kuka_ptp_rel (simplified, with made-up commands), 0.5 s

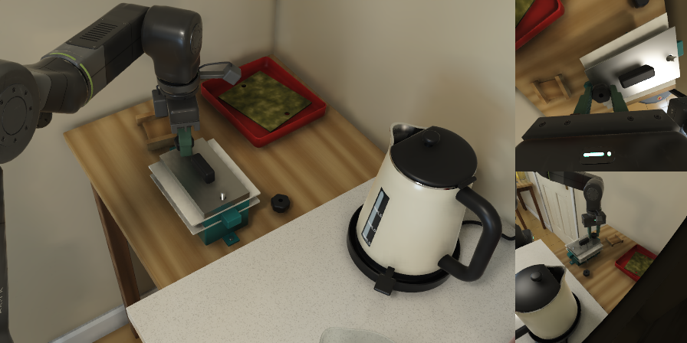R joints 33 41 60 0 78 -119, 520 -375 115, 0 0 -100, -100 6 0, 33. Torso joints 374. Camera -223 -273 838, 65 -21 -73, -28 -96 3

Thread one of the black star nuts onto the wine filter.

PTP_REL {A1 0.01, A2 -0.09, A3 0.18, A4 -0.02, A5 -0.17, A6 63.19}
GRIP(25.0)
